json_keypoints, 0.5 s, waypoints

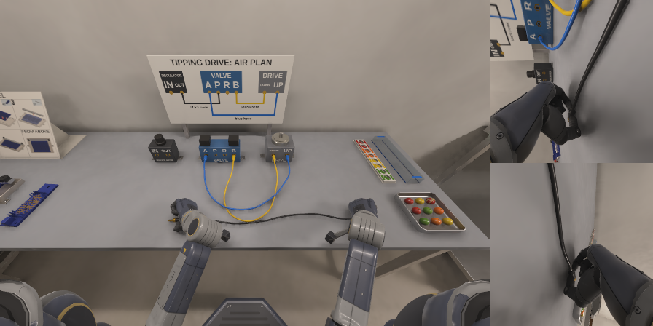R 403 -436 2, 0 -72 -69, 100 2 -1, 2, tips 17 34 106, 18 60 107, 7 44 65, -10 41 58, -21 40 52. L 401 241 2, -2 72 -70, -100 -2 1, 7, tips 17 -27 106, 19 -55 107, 7 -44 74, -10 -40 66, -21 -39 59. Base. Head 0 46. Camera 112 0 588, 70 0 -72, 0 -100 0
{"right": {"points": [402.5, -349.9, 84.7, 391.9, -436.6, 1.7, 414.0, -436.2, 1.5], "thumb": [17.2, 34.5, 105.7], "index": [18.2, 59.5, 107.1], "middle": [6.6, 43.8, 64.7], "ring": [-9.7, 40.8, 57.7], "little": [-21.5, 40.3, 52.3]}, "left": {"points": [403.7, 155.0, 85.4, 387.4, 240.8, 2.0, 414.5, 241.4, 1.8], "thumb": [16.9, -27.1, 106.2], "index": [18.8, -54.6, 107.2], "middle": [6.6, -43.8, 74.1], "ring": [-10.2, -39.9, 65.7], "little": [-21.4, -38.8, 59.0]}, "base": [0.0, 0.0, 0.000], "head": [0.000, 0.799]}

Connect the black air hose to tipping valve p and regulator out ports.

{"right": {"points": [401.9, -350.1, 81.5, 391.6, -436.5, -1.8, 411.6, -436.2, -2.2], "thumb": [18.2, 41.5, 102.6], "index": [19.3, 52.7, 104.6], "middle": [6.6, 45.1, 62.8], "ring": [-10.6, 43.5, 55.4], "little": [-21.7, 42.0, 50.6]}, "left": {"points": [402.3, 154.4, 80.8, 388.6, 240.3, -2.5, 408.6, 240.8, -2.9], "thumb": [18.0, -34.7, 103.7], "index": [19.8, -48.6, 104.2], "middle": [6.7, -43.9, 68.5], "ring": [-10.1, -40.0, 60.4], "little": [-20.0, -39.8, 53.8]}, "base": [-0.1, 0.0, 0.000], "head": [-0.002, 0.798]}
